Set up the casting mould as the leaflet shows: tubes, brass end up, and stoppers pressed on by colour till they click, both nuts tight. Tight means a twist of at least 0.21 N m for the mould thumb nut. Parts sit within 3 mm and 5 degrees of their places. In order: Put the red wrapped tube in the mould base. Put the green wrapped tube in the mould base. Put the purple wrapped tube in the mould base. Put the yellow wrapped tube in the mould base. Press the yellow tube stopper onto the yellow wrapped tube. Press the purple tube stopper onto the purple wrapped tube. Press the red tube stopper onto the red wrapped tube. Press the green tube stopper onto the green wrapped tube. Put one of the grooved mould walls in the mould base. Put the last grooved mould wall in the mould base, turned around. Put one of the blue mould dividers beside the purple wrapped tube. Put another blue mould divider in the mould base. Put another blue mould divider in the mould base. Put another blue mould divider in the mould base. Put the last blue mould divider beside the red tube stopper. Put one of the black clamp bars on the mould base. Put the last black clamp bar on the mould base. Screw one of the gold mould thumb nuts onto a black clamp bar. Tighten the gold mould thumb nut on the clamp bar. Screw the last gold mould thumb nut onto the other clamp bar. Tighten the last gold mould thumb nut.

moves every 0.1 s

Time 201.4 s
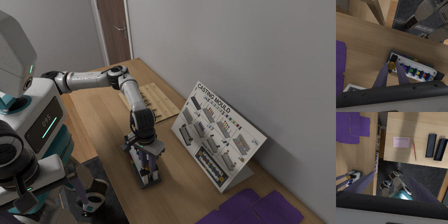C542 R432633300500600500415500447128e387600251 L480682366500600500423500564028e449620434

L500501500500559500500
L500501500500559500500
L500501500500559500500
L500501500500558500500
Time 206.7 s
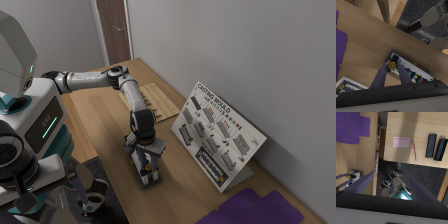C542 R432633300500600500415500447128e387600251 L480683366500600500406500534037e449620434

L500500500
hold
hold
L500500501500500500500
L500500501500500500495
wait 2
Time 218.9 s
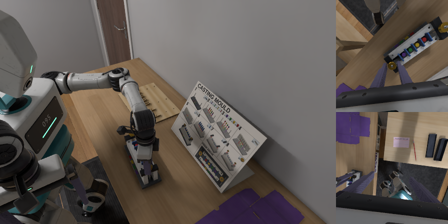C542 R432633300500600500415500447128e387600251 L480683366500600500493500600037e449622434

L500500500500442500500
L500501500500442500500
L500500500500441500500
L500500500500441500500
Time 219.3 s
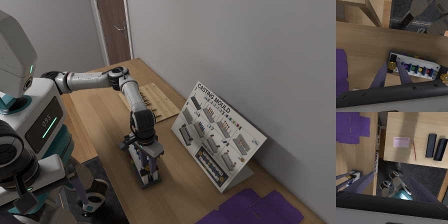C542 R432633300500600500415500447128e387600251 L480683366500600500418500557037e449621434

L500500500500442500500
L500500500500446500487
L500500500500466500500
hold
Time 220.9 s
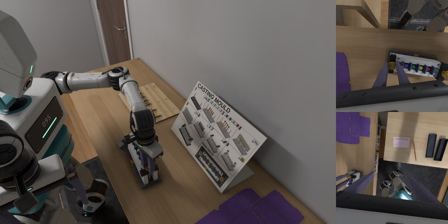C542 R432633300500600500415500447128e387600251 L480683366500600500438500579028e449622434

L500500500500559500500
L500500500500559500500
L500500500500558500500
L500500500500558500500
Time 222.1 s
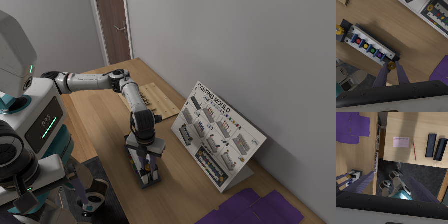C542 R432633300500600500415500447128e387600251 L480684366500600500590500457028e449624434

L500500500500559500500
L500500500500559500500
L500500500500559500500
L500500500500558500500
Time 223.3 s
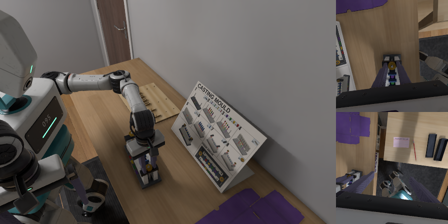C542 R432633300500600500415500447128e387600251 L480684366500600500417500445037e449625434

hold
hold
hold
L500500500500475500500
L500500500500451500500
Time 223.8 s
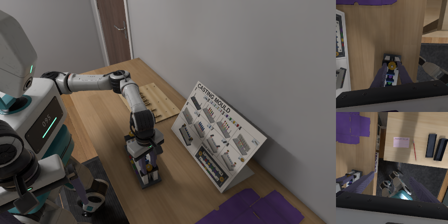C542 R432633300500600500415500447128e387600251 L480684366500600500434500425037e449625434

L500500500500444500500
L500500500500444500500
L500500500500444500500
L500500500499444500500
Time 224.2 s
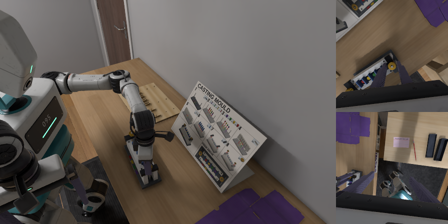C542 R432633300500600500415500447128e387600251 L480684366500600500514500401037e449625434

L500500500499443500500
L500500500500443500500
L500500500500444500500
L500500500500444500500
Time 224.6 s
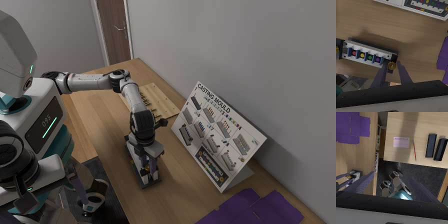C542 R432633300500600500415500447128e387600251 L480684366500600500585500447037e449625434

L500499500500443500500
L500500500500443500500
L500500500499444500500
L500500500499444500500
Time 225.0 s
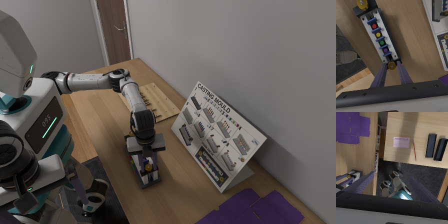C542 R432633300500600500415500447128e387600251 L480684366500600500595500530037e449624434

L500500500500443500500
L500500500500443500500
L500500500500444500500
L500500500500444500500
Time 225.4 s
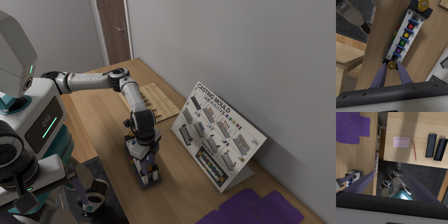C542 R432633300500600500415500447128e387600251 L480684366500600500539500592037e449623434

L500500500500443500500
L500500500500443500500
L500500500500444500500
L500500500500448500484
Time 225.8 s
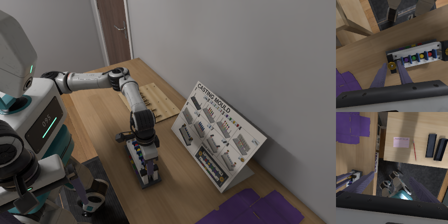C542 R432633300500600500415500447128e387600251 L480684366500600500455500589037e449622434

L500500500500468500500
L500500500500489500500
hold
hold
hold
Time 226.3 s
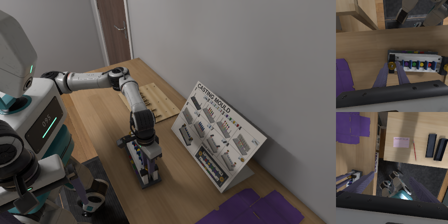C542 R432633300500600500415500447128e387600251 L480684366500600500439500579028e449622434

L500500500500504500492
L500500500500523500500
L500500500500543500500
L500500500500552500500
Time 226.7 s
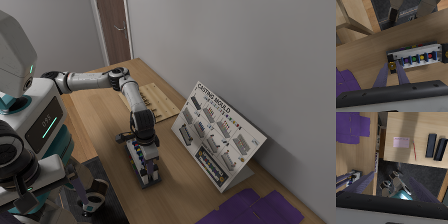C542 R432633300500600500415500447128e387600251 L480684366500600500470500595028e449623434

L500500500500554500500
L500500500500554500500
L500500500500554500500
L500500500500554500500
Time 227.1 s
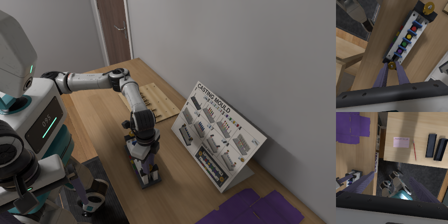C542 R432633300500600500415500447128e387600251 L480684366500600500550500587028e449623434

L500500500500554500500
L500500500500554500500
L500500500500554500500
L500500500500554500500
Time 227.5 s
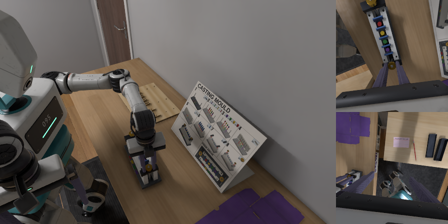C542 R432633300500600500415500447128e387600251 L480684366500600500598500522028e449624434

L500500500500554500500
L500500500500555500500
L500500500500555500500
L500500500500554500500
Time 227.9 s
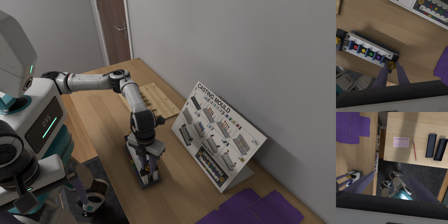C542 R432633300500600500415500447128e387600251 L480684366500600500582500443028e449625434

L500500500500554500500
L500500500500554500500
L500500500500555500500
L500500500500556500500
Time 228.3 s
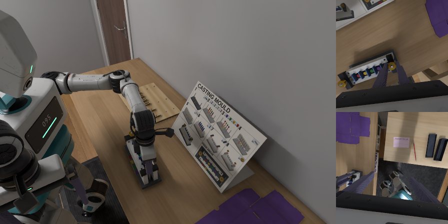C542 R432633300500600500415500447128e387600251 L480684366500600500514500401028e449625434

L500500500500551500500
L500500500500532500500
hold
L500500500500503500500
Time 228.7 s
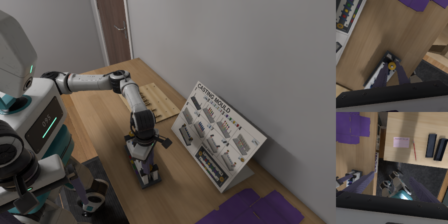C542 R432633300500600500415500447128e387600251 L480684366500600500467500406028e449625434

hold
hold
L500500500500501500514
L500500500500501500509
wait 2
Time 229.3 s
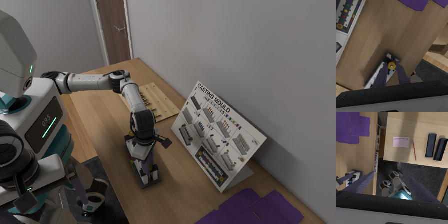C542 R432633300500600500415500447128e387600251 L480684366500600500466500406040e449625434

hold
hold
hold
L500494500
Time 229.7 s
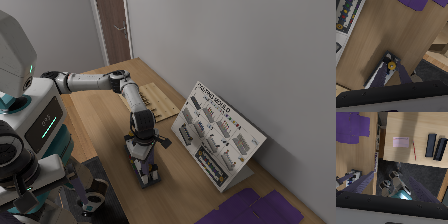C542 R432633300500600500415500447128e387600251 L480684366500600500465500406037e449625434

L499488501500500500511
L496481506
L493477512500500500531
L486473522
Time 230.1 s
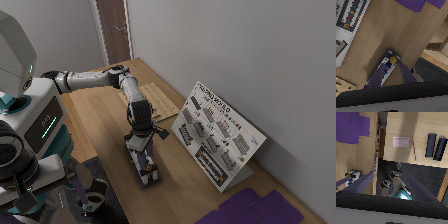C542 R432633300500600500415500447128e387600251 L477675370500600500465500406062e449622437

L481471529500500500518e496482534
L482468527e494476528
L487466520e491471520
L493473511e493476508
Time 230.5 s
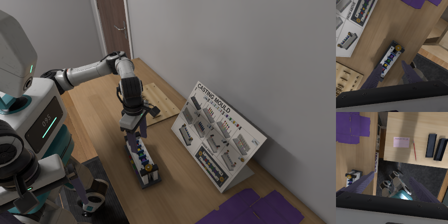C542 R432633300500600500415500447128e387600251 L471660380501600499465500406070e446612449

L497483504e495483501
L499492501e497490498
hold
hold
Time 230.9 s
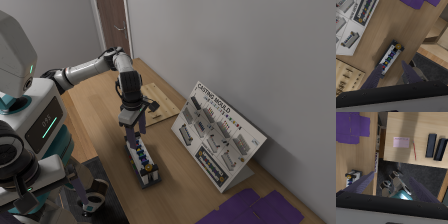C542 R432633300500600500415500447128e387600251 L470657381500600500465500406070e445607449

hold
hold
hold
hold
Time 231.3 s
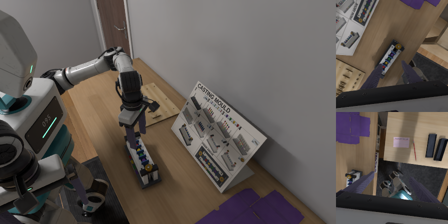C542 R432633300500600500415500447128e387600251 L470657381500600500465500406070e445607449

hold
hold
hold
hold
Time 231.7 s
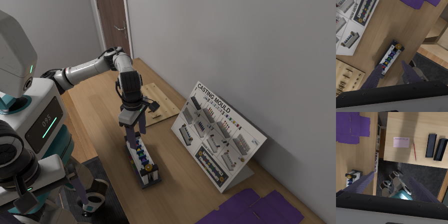C542 R432633300500600500415500447128e387600251 L470657381500600500465500406070e445607449

done
